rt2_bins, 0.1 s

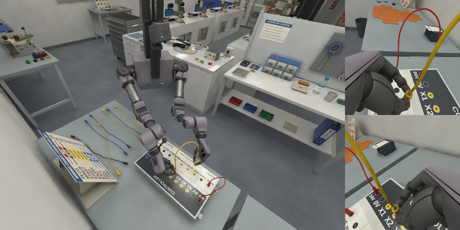R 759 -38 155, 19 71 -68, 92 -37 -12, 0, tips 11 37 124, 21 58 125, 5 45 64, -12 43 57, -28 40 51. L 741 102 157, 35 -61 -71, -78 -61 14, 0, tips 11 -36 124, 21 -57 125, 5 -45 64, -12 -43 56, -28 -40 51. Base. Camera 1124 -202 936, -69 25 -68, 28 96 6

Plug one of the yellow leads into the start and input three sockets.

0 129 130 117 128 128 128 255 128 129 128 128 127 128 128 128 128 128 128 128 128 128 128 130 128 117 129 128 130 255 128 128 128 128 128 128 128 128 128 128 128 128 128 128 128 128 128 128
